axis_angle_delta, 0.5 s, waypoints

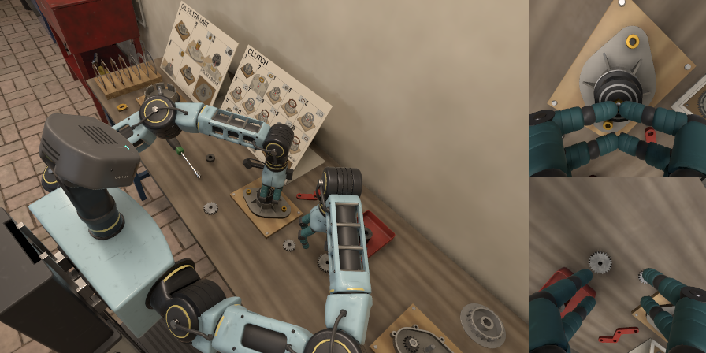R 395 -318 140, 0 0 -100, -55 84 0, 55, tips 18 -36 131, 19 35 131, -19 35 131, -19 -35 131. L 467 -106 66, 0 1 -100, 89 45 1, 1, tips 19 9 108, 19 -8 108, -19 -6 107, -19 6 107. Base. Camera -21 -451 850, 51 40 -76, 66 -75 5

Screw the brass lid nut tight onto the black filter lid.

right position: 0.0 0.0 0.0; thumb: 0.0 0.0 0.0; index: 0.0 0.0 0.0; middle: 0.0 0.1 0.0; ring: 0.0 0.0 0.0
left position: -2.2 0.3 -0.2; rotation: 0.00 0.01 -1.00 71.7; gripper: 0.0; thumb: 0.0 -0.6 -0.4; index: 0.0 0.9 -0.7; middle: 0.0 0.7 -0.5; ring: 0.0 -0.8 -0.5
base: 0.0 0.0 0.0
